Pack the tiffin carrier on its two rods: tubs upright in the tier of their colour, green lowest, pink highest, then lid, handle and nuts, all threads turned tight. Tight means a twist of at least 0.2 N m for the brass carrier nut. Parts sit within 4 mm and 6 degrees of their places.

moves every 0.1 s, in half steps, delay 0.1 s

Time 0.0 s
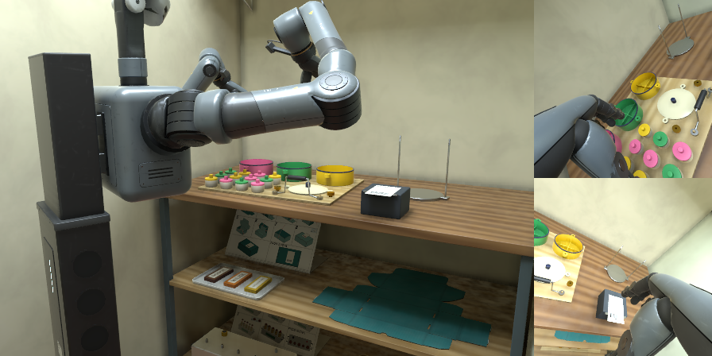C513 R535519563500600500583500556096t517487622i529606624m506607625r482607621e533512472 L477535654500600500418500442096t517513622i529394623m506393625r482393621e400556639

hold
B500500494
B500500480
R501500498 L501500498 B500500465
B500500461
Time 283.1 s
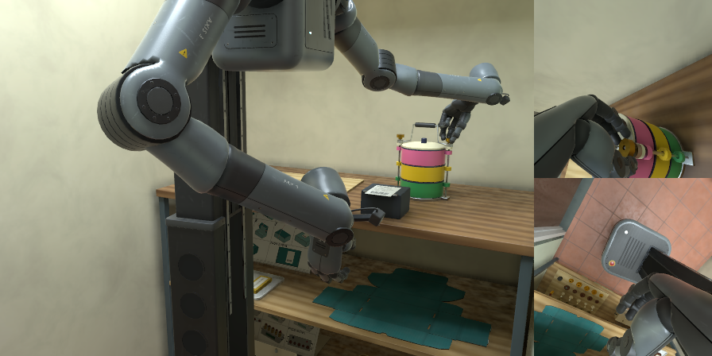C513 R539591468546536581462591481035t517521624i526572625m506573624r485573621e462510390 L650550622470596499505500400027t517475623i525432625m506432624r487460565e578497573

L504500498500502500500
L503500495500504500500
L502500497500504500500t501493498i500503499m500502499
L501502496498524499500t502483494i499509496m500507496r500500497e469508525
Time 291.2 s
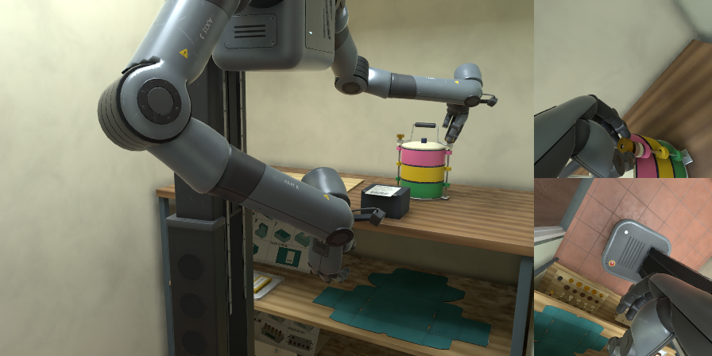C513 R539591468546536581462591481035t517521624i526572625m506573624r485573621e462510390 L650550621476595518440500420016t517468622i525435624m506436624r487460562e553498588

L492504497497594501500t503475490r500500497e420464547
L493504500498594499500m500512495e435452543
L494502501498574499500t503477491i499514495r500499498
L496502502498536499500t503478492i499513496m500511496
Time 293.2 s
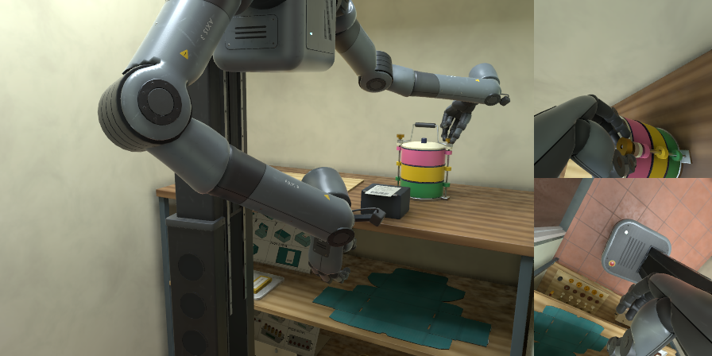C513 R539592468546536581462590481035t517521624i526572625m506573624r485573621e462510390 L650550621471596499504500400024t517473623i525433624m506433624r487459559e577497573

hold
Lm500499500
hold
L503498499
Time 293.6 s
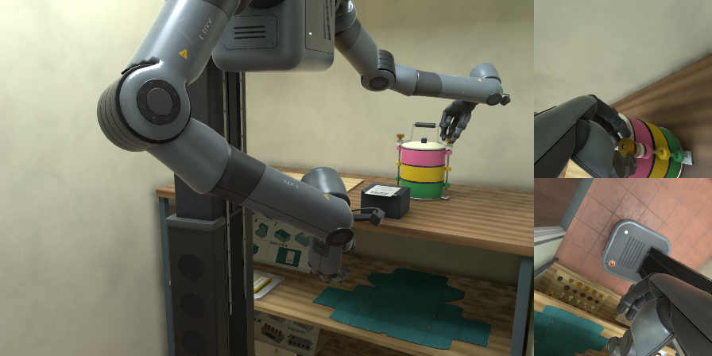C513 R539591468546536581462591481035t517521624i526572625m506573624r485573621e462510390 L650550621471596499504500400025t516474623i525433624m506433624r487459560e577497573

L501484498
L500470500
L499466502r500501502
L499470502i500499500r500501503
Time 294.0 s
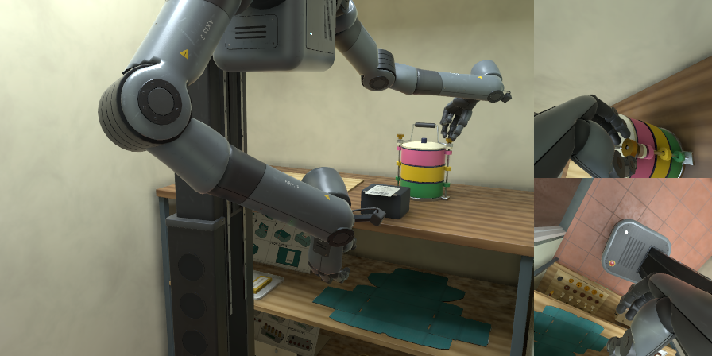C513 R539592468546536581462591481035t517521624i526572625m506573624r485573621e462510390 L650546621471596499504500400025t516474623i525433624m506432624r487459560e577496575

L500482500t500501500r500501504
Lm500499500r500500504
L500500500r500500504
Lt500501501
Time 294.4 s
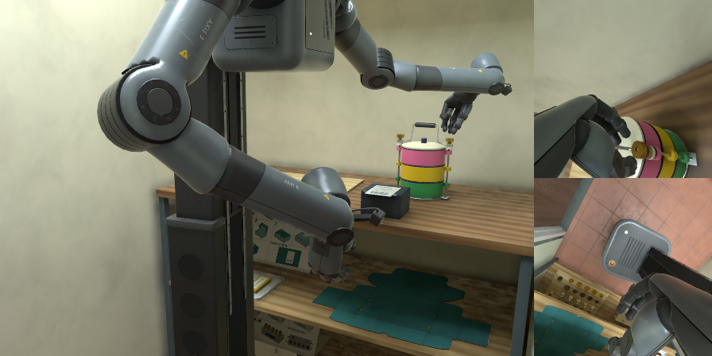C513 R539592468546536581462591481035t517521624i526572625m506573624r485573621e462510390 L650542621471596499504501400026t516475623i525432624m506432624r487460564e577496575

hold
hold
hold
L498500499
hold
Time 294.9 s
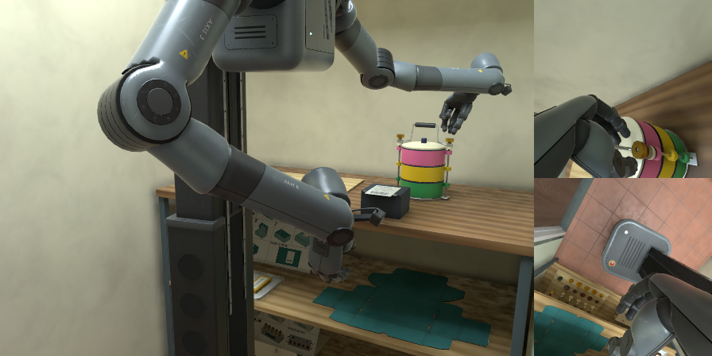C513 R539591468546536581462591481035t517521624i526572625m506573624r485573621e462510390 L650542621471596499504501400028t516476624i525432624m506431624r487460566e577496575

hold
hold
Lt501501500i500498501m500499501
hold
Lt500501500m500499500
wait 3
L501494503
L504492505497498501500
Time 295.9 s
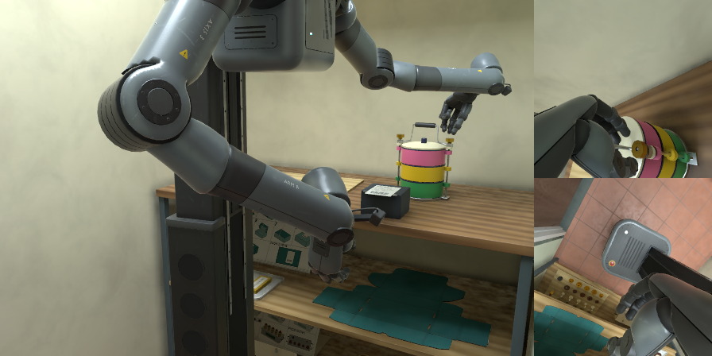C513 R539592468546536581462591481035t517521624i526572625m506573624r485573621e462510390 L650542621471596499504501400030t517476624i526430625m506430624r487460566e577496575

L504504505
L502518501500500500500
L500516500
hold
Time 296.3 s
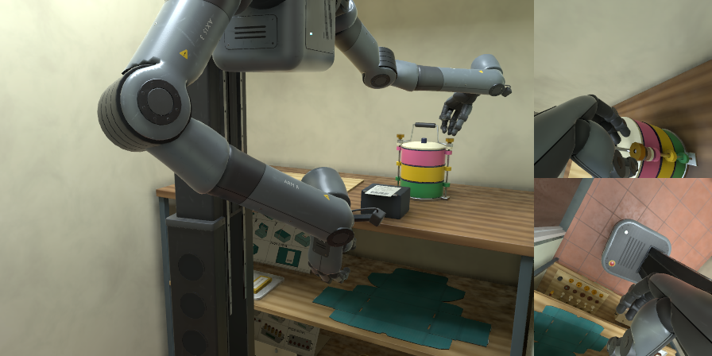C513 R539592468546536581462591481035t517521624i526572625m506573624r485573621e462510390 L650544622470595498505500400030t517476624i526430625m506430624r487460566e578495574

hold
hold
L498512496t500499500i500501500m500501500
L497524493
L498526496
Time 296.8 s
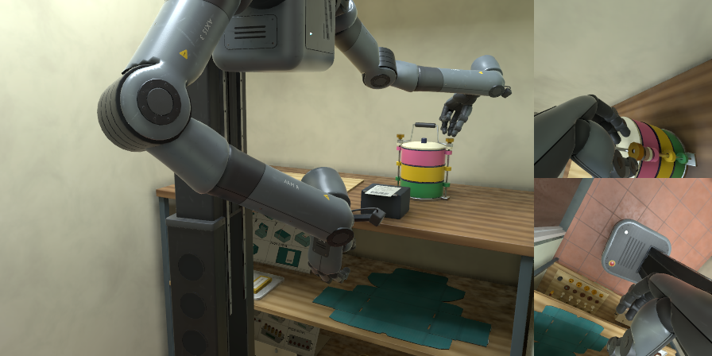C513 R539591468546536581462591481035t517521624i526572625m506573624r485573621e462510390 L650546621470595498505500400029t517476624i526430625m506430624r487460566e578496574

L500522500501502498500
L501512498
hold
hold
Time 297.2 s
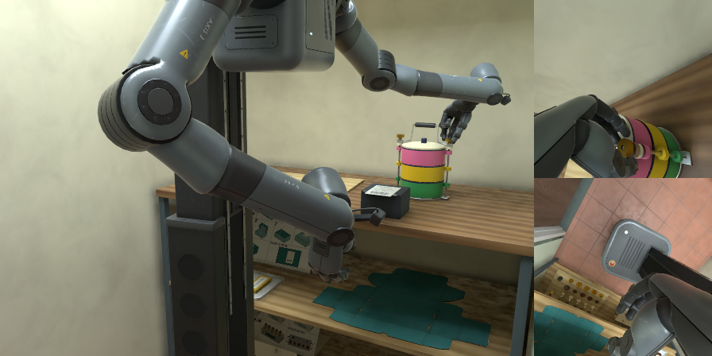C513 R539591468546536581462591481035t517521624i526572625m506573624r485573621e462510390 L650550621471596499504500400028t517476624i526431625m506431624r487460566e577497573

hold
L499500502t500494500i499506500m500505500
L499500502501502503500
L500500500501504503500m500505500
L499500497500510500500t500496499i500504499m500501500
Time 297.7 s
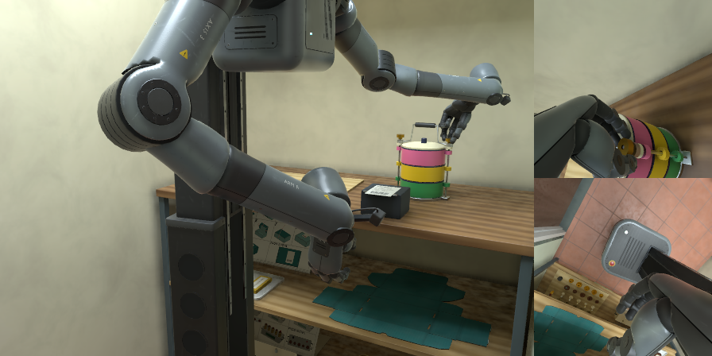C513 R539592468546536581462591481035t517521624i526572625m506573624r485573621e462510390 L650550621470595499503500400021t517472624i525434626m506435625r487460566e577497573

L499500494500542500500t501489496i499507497m500503498r500500498
L497502493498576499500t501488496i499508497m500504497r500500497
L493502493498592499500i499509498m500506498e396504567
L492500494498594499500t502485495i499511497m500508497r500500497e397486566
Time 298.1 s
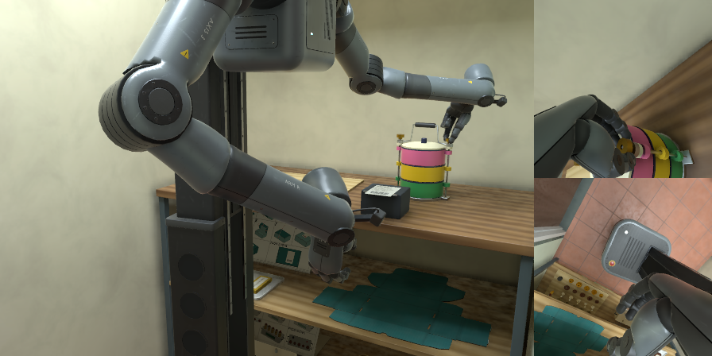C513 R539592468546536581462591481035t517521624i526572625m506573624r485573621e462510390 L650550621472595511463500407018t517469623i525435625m506435624r487460564e561500583

L492502494497594501500t502477492i499516495m500512495r500500497
L492502497497594501500
L493502500497594501500t502479493r500500497
L492502502497588501500t503480493i499514495m500511496
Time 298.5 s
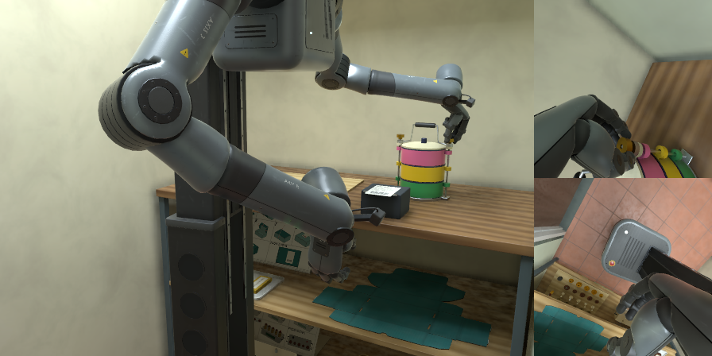C513 R539592468546536581462591481035t517521624i526572625m506573624r485573621e462510390 L650550620486595527411500455016t516468623i525436625m506436624r487460561e543493594

L496502502498554499500t503481494i499513496m500510496r500499497
L498502503t502483495i499512497m500510497
Lt502484495m500509497r500499498
Lt502485495i499511497m500508497r500499499
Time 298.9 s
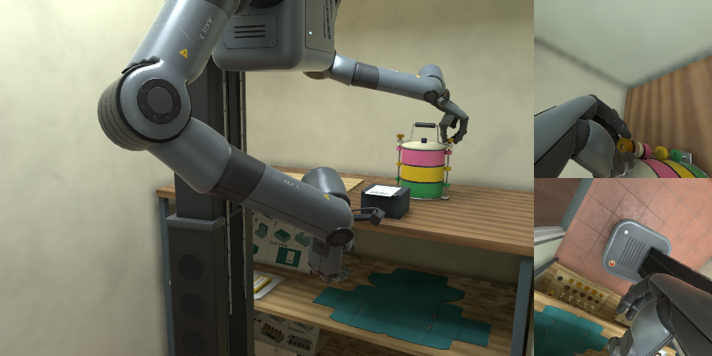C513 R539592468546536581462591481035t517521624i526572625m506573624r485573621e462510390 L650549620496595530401500486017t517469623i525436625m506436624r487459558e539489597

L499502502t501489497i499508498m500506498
L500502500500486500500t500496499i500502499m500502499
L500502500500468500500t500501500i500499500m500499500r500501501e517516490
L503502499499440502500i500499500m500499500
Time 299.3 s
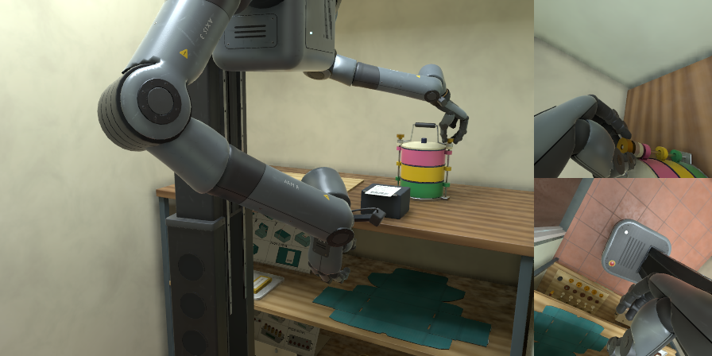C513 R539591468546536581462591481035t517521624i526572625m506573624r485573621e462510390 L650549620494595529402500479018t516470623i525435625m506435624r487458557e541491596

L504502501502416501500t501502500i500498500m500499500
L506502502502406501500t500502500i500498500m500498500
L506498502502404501500t500503500i500498500m500497500
L506494502503404499500
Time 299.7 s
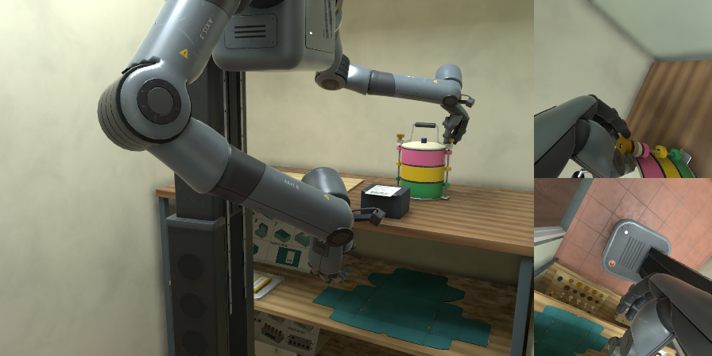C513 R539592468546536581462591481035t517521624i526572625m506573624r485573621e462510390 L650550621476596517441499420024t517472623i525432625m506432625r487459558e556499586

L505494503504406501500t500502500m500499500r500500503
L504496505503416502500r500501505
L504496505502432501500t500501500i500500499r500501506
L501496503502462501500r500500505
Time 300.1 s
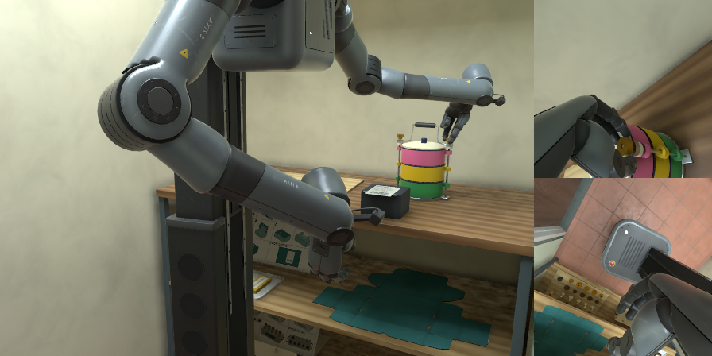C513 R539592468546536581462591481035t517521624i526572625m506573624r485573621e462510390 L650550621470595502494500400027t516474623i526431625m506431625r487460562e576498574

hold
L497498501500498500500r500500502
hold
Lt500498500i500502500m500503500r500500501
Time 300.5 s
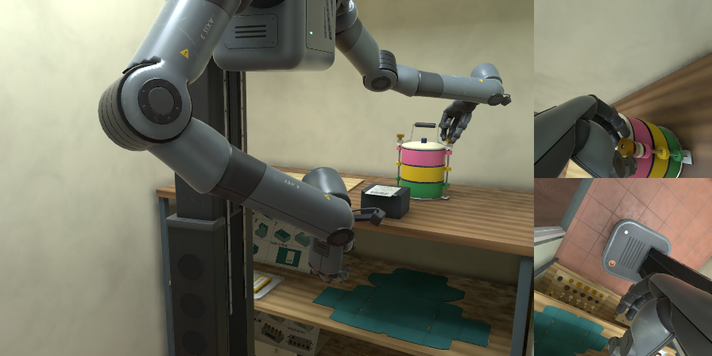C513 R538591468546536581462591481035t517521624i526572625m506573624r485573621e462510390 L650550621470595498505500400027t516475623i526431624m506431625r487460566e578497572

L502500501501502498500t500496500i500504500m500505500
L501500503501504498500m500505500
L501500503t500497500i500504500m500504500
L501498498500510500500t501496499i500502500m500502499e488500514
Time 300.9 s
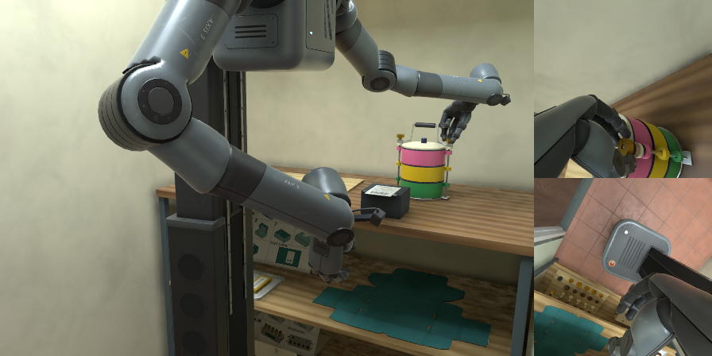C513 R539592468546536581462591481035t517521624i526572625m506573624r485573621e462510390 L650550621471596500503501400021t516472623i525434624m506436625r487460566e577497573

L499500494500542500500t502484495i500506498m500507497r500500498e448510537
L497502493498576499500t503475491i499512496m500512494r500500497
L496502492498592499500t503475491i499512496m500513494
L495502494498596499500t503474490i499513496m500514494r500500497
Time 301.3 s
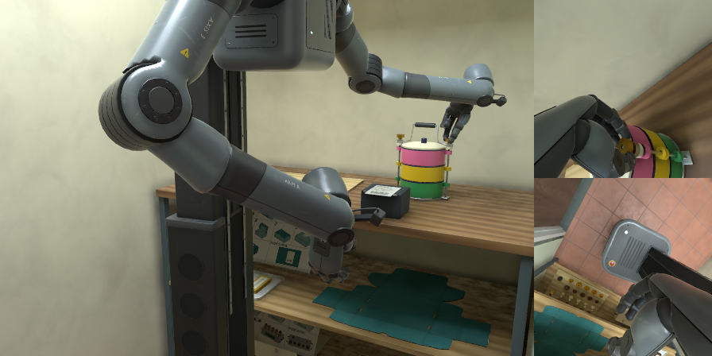C513 R539592468546536581462591481035t517521624i526572625m506573624r485573621e462510390 L650550621473596511464501407017t517469622i525435624m506436624r487460564e561500583

L493502496499596502500r500500497
L492502497499594502500t502476491m500513494e416466552
L493502500497594501500t502478492i499512496r500500497e428454550
L493502503498586499500t502480493m500512495
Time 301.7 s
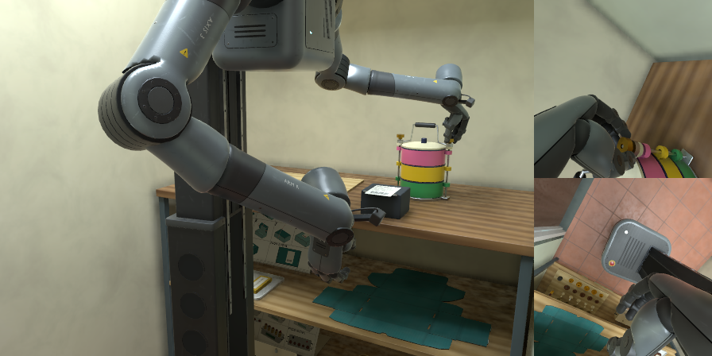C513 R539592468546536581462591481035t517521624i526572625m506573624r485573621e462510390 L649549621486595527411500454016t517468622i525435624m506436624r487460561e543493595

L496502502498554499500t502482494i499510497m500511496r500499497
Lt502483494i499509497m500510496
Lt501484495r500499498
Lt501485495m500509496r500499499
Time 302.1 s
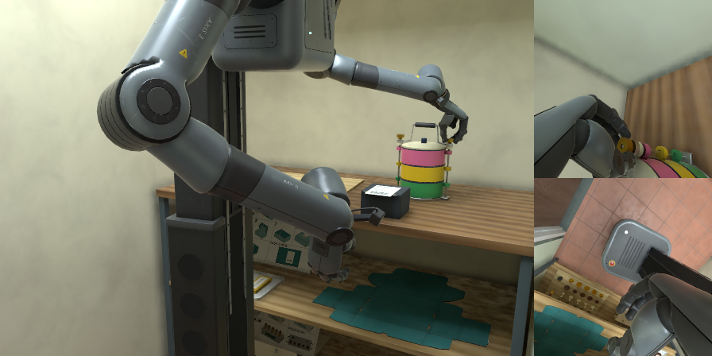C513 R539591468546536581462591481035t517521624i526572625m506573624r485573621e462510390 L649549621496595530401500486017t517469623i525435624m506436624r487459558e539489597

L499502502500498500500t501488496i500506498m500507497
L502502501500486500500t501496499i500502500m500502499
L503502499500468500500t501500500i500499500m500499500r500501501
L504502501500442500500t500501500i500499500m500499500
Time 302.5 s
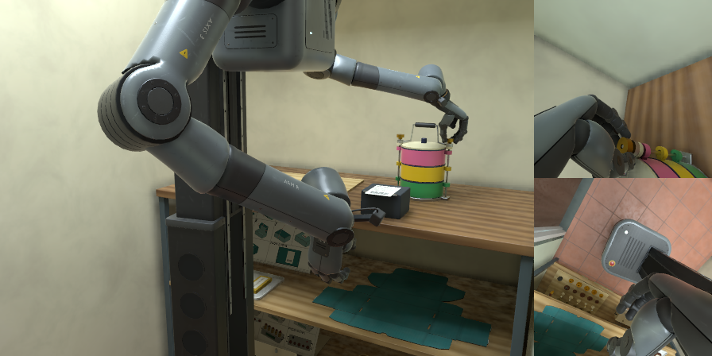C513 R539591468546536581462591481035t517521624i526572625m506573624r485573621e462510390 L650549621494595529402500478018t516470623i525435624m506436624r487458557e541491596

L506502502500416500500t500501500i500498500m500498500
L507500500502406501500t500502500i500498500m500498500e576534455
L507498500502404501500
L507496504502404501500
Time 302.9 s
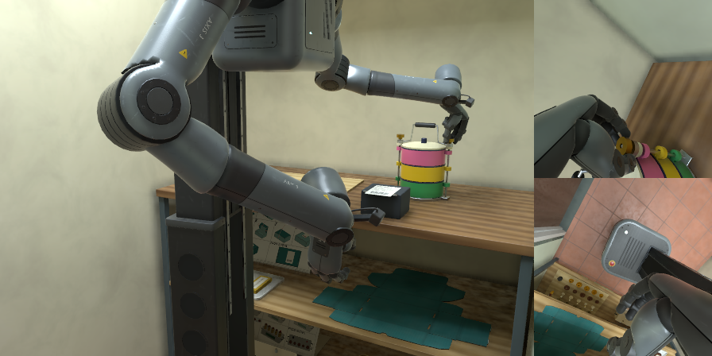C513 R539591468546536581462591481035t517521624i526572625m506573624r485573621e462510390 L650550621479596520433500426023t516472623i525432624m506433624r487459558e555499586

L505496503502406501500t500501500i500501500m500499500
L503496502502416501500t500501500r500500503
L502496504502432501500
L501498503502460501500t500502500r500501504
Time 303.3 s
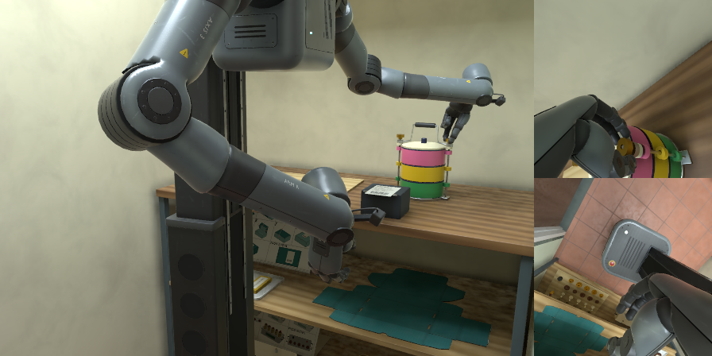C513 R539592468546536581462591481035t517521624i526572625m506573624r485573621e462510390 L650550621471596501494500400024t516473623i525433624m506432624r487459559e575498574

Li500499500r500501505
hold
Lt501501501r500500503
L499498502r500500502
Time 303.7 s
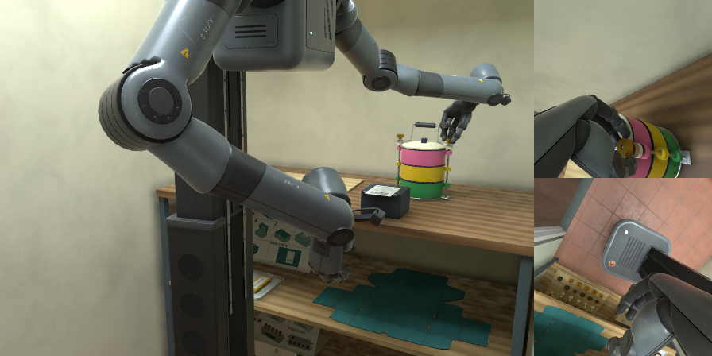C513 R539591468546536581462591481035t517521624i526572625m506573624r485573621e462510390 L650550621471596499505500400027t516475623i525432624m506432624r487460565e578497572

hold
L502500501
L502500501
hold
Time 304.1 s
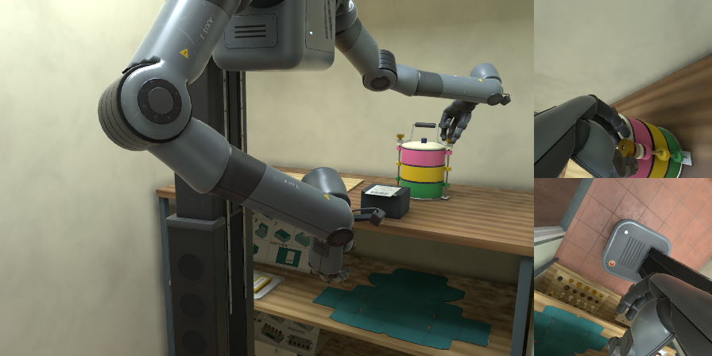C513 R539592468546536581462591481035t517521624i526572625m506573624r485573621e462510390 L650550622471596499505500400027t517475624i525432624m506432624r487460566e578497572

hold
L500500500500502500500t500496500i500501501m500503500
L499500497500504500500t500494500i500503501m500505500
Li500504500m500505500
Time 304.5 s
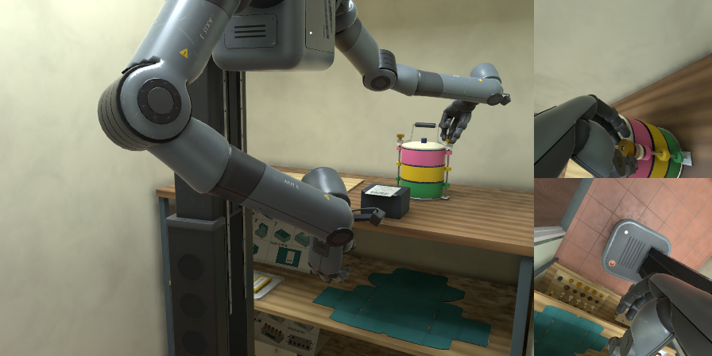C513 R539592468546536581462591481035t517521624i526572625m506573624r485573621e462510390 L650550621471596499503500400021t517472624i525433625m506435625r487460566e577497573

L499500497500510500500t500496499i500502499m500501499
L499500494500542500500t501489497i500505498m500504498r500499498
L497502493500576500500t501482494i499508497m500508496r500500497e411516560
L495500494498592499500t502479492i499510497m500511495
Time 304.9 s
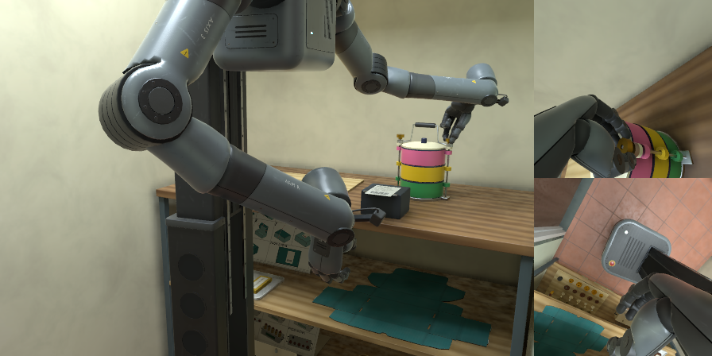C513 R539592468546536581462591481035t517521624i526572625m506573624r485573621e462510390 L650550621472595509472501404018t517469623i525435624m506435624r487460565e566500580

L493500496498594499500t502476491i499512497m500513495r500500497
L493502496498594499500t502476491r500500497
L494502498497594501500i499513496r500500497
L494502501497594501500t502478491r500500497e429454548
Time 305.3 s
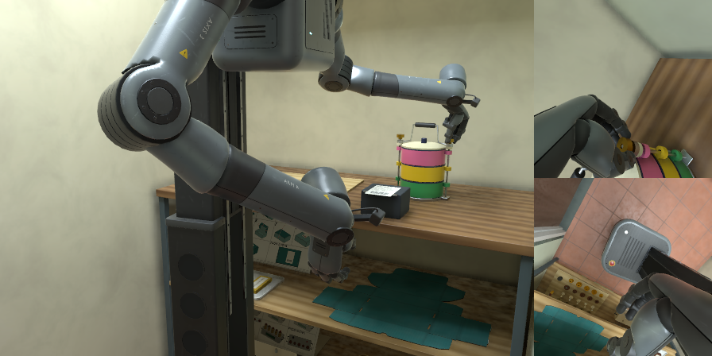C513 R539591468546536581462591481035t517521624i526572625m506573624r485573621e462510390 L650550620484595525416500446016t517468623i525435624m506435624r487460561e546496592

L495502504500588500500t502480493i499511497m500512495
L498502503498556499500t502482493i499510497m500510495r500499497
L501502503498518499500t502483494i499509497m500510496
Lt501484494m500509496
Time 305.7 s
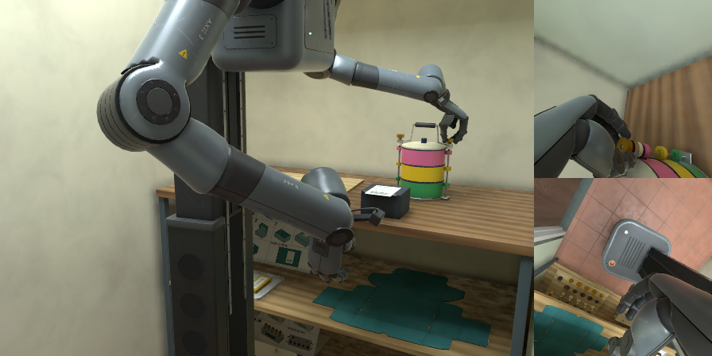C513 R538591468546536581462591481035t517521624i526572625m506573624r485573621e462510390 L650550620496595530401501486017t517469623i525436624m506436624r487459558e539489597

Lt501489497i500505499m500506498r500499499
L499500502500498500500t501490497i500504499m500505498
L500500500500486500500t500496500i500501500m500502500
L503502499500468500500t500501500i500500499m500499500r500501501
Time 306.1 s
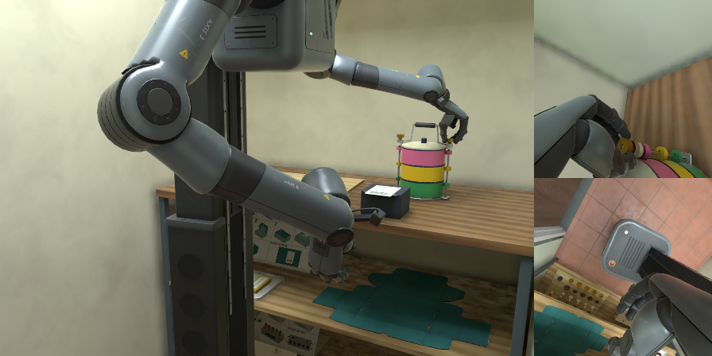C513 R539592468546536581462591481035t517521624i526572625m506573624r485573621e462510390 L650549620495595529402501482018t517470623i525435624m506435624r487458557e539490597

L504502501500442500500i500499500
L504502501502418501500t501501499i500498500m500498499
L506500499502406501500t501502499i500498500e576534455
L507498500502404501500t500502500m500498500
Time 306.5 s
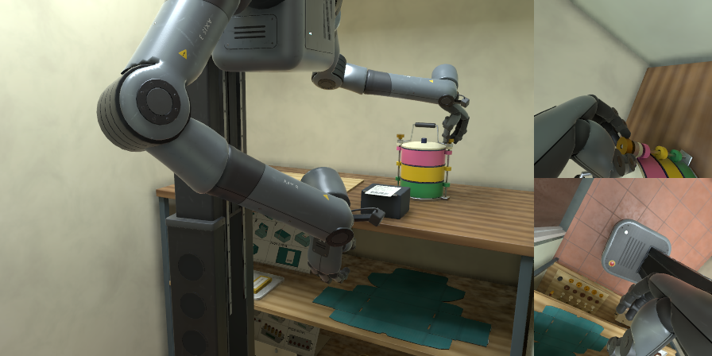C513 R539591468546536581462591481035t517521624i526572625m506573624r485573621e462510390 L650550621480596522427500432023t517472623i525433624m506433624r487459558e551498589

L507498504502404501500t500501500
L505496503502408501500t500502500r500500502
L503496502502418501500t500502500r500501505
L502496504502432501500t500502501i500499501r500501506
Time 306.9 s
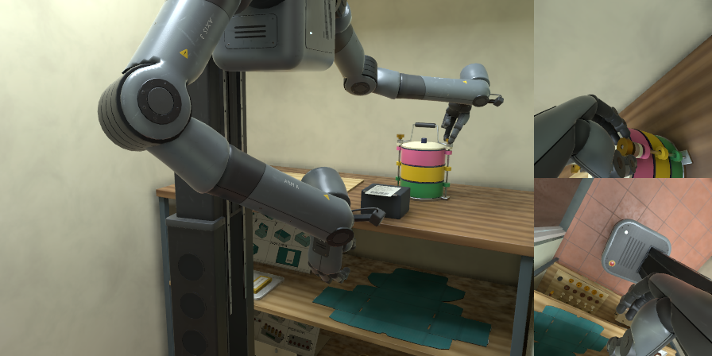C513 R539592468546536581462591481035t517521624i526572625m506573624r485573621e462510390 L650550621471596504487500401026t517474623i525432624m506432624r487460560e571499576

L498498503502460501500r500500506
L499498502
hold
Lm500499501r500500501
